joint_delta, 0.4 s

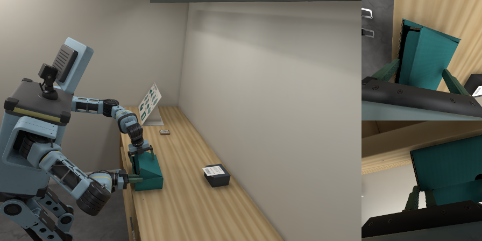R joints 85 49 -115 127 -35 -88 111, 484 -212 933, 99 -2 -11, 2 100 -2, 16. L joints 104 -1 -91 76 70 -84 -14, 528 -75 949, 26 -1 -96, 96 -4 26, 110. Torso joints 462. Base. Camera 261 -1230 1754, 35 84 -41, 94 -33 10

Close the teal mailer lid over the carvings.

R494507479546477457484501 L498500491505485506511501 T499 B500500500
